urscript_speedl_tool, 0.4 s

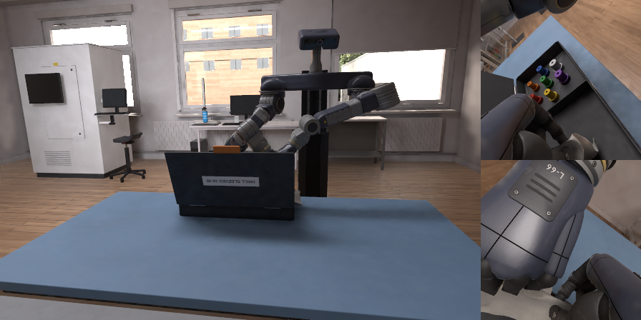R 139 345 1163, 2 100 8, 99 0 -17, 0, tips 16 41 123, 16 57 124, 6 45 63, -10 43 56, -22 42 51. L 151 345 1256, 0 100 -5, 99 -1 -17, 0, tips 16 -40 122, 16 -55 124, 7 -45 63, -10 -43 56, -22 -42 51. Base. Camera 470, -1 21 98, 100 3 0

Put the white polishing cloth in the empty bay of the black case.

speedl(in_tool([-0.008, -0.103, 0.124, 0.00, 0.00, 0.00]), a=5) # right
rq_move(255) # right
set_thumb([0.000, 0.000, 0.000]) # right
set_index([0.000, 0.000, 0.000]) # right
set_middle([0.000, 0.000, 0.000]) # right
set_ring([0.000, 0.000, 0.000]) # right
set_little([0.000, 0.000, 0.000]) # right
speedl(in_tool([0.007, -0.106, 0.124, 0.00, 0.00, 0.00]), a=5) # left
rq_move(255) # left
set_thumb([0.000, -0.003, -0.001]) # left
set_index([0.000, 0.005, -0.001]) # left
set_middle([0.000, 0.000, 0.000]) # left
set_ring([0.000, 0.000, 0.000]) # left
set_little([0.000, 0.000, 0.000]) # left
set_base([0.000, 0.000, 0.000])
